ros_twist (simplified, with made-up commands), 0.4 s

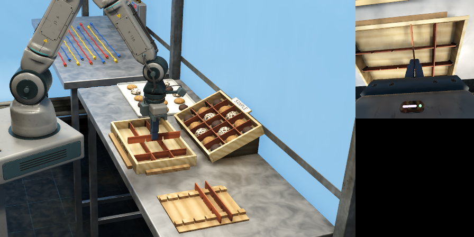R 339 -276 920, 0 0 -100, -34 -94 0, 2. Base. Camera -678 -1529 1706, 61 68 -41, 76 -65 4

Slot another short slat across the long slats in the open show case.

twist: {linear: {x: 0.000, y: -0.001, z: -0.014}, angular: {x: 0.00, y: 0.00, z: 0.00}}
gripper: {position: 0.000}
cmd_vel: {linear: {x: 0.000, y: 0.000}, angular: {z: 0.000}}
